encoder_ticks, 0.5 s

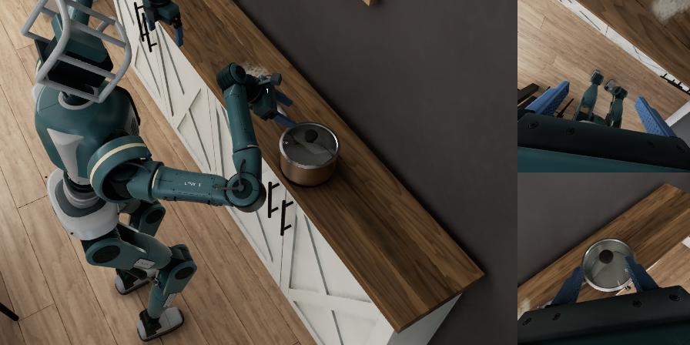R joints 98 49 -71 116 -124 108 81, 513 -257 1171, 65 -33 -68, -45 -89 0, 70. L joints 121 52 -87 111 -61 108 -95, 362 213 1176, 0 0 -100, 34 -94 0, 110. Torso joints 398. Camera -89 -1110 2298, 30 51 -80, 86 -51 0
3160,2601,1235,3366,641,3280,2966,70,3430,2641,1061,3316,1359,3275,963,110,398

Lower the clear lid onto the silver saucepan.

done
